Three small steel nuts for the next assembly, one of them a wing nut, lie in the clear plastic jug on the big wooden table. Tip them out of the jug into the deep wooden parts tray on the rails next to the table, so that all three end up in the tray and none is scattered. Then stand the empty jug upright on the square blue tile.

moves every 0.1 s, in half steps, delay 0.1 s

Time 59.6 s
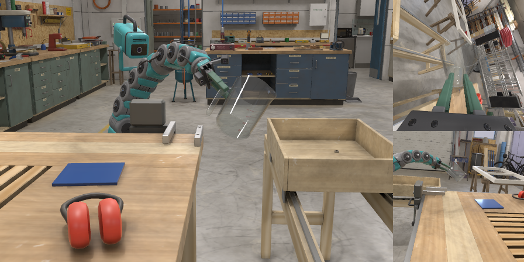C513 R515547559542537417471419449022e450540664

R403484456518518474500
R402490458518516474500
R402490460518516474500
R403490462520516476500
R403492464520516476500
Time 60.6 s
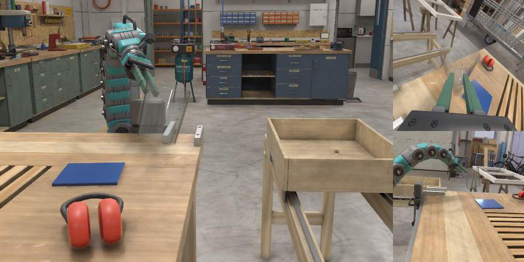C513 R462543538538552424425469442022e420536643

R401506479518520476500
R397504478519522480500
R401504471516524483500
R415508461509526487500e487528445
R435516458504524493500e501526450
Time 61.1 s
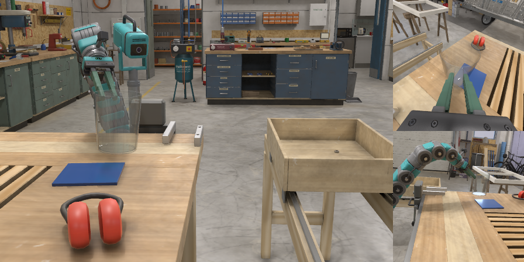C513 R434545531535559427411496454022e408540630

R462526459501516498500e498516471
R480532466500510500500e494504491
R491532475e492502500
R499522482498502499500e494500502
R501518489e497502503
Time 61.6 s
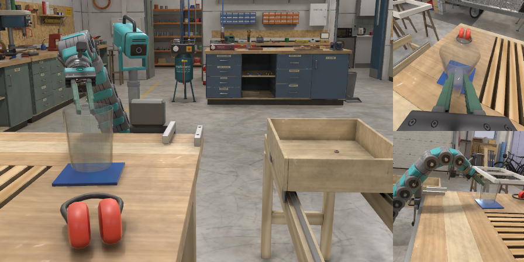C513 R423553521526561425406500467022e407545623

R503508495498500501500e499500502
Re501500498
R502502501
hold
hold
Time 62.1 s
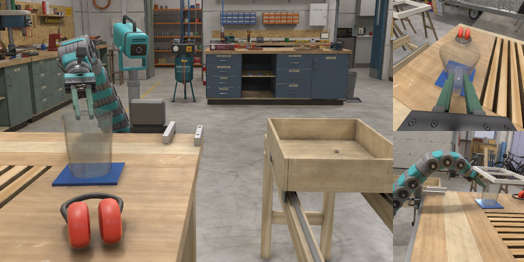C513 R423556519526559424405500467022e406545624

R501500502502500501528
hold
hold
hold
hold
